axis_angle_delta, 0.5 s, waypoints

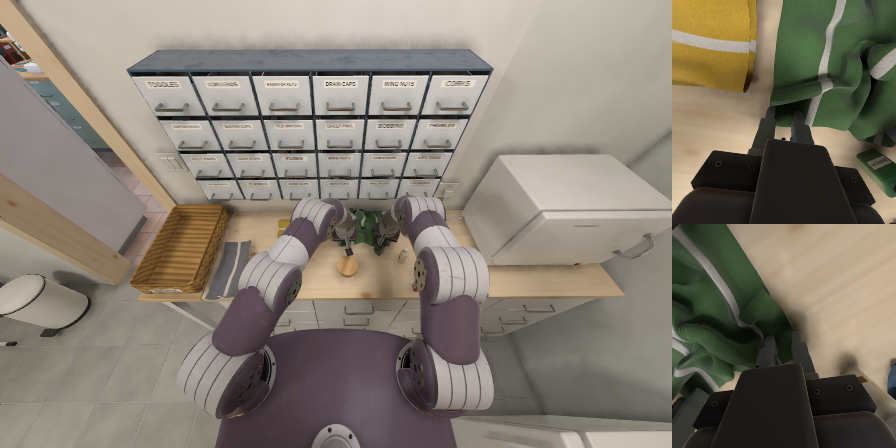R 573 -213 17, 26 -10 -96, -35 -94 0, 23. L 564 -33 17, 25 0 -97, 0 -100 0, 25. Base. Head 0 52. Camera 19 -1 830, 62 0 -78, 0 -100 0

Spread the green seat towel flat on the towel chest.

right position: -0.1 0.0 -0.2; rotation: -0.38 0.92 -0.09 0.4; gripper: 1.4
left position: 0.0 0.1 -0.2; rotation: -0.01 0.99 0.14 0.3; gripper: 1.5
base: 0.0 0.0 0.0
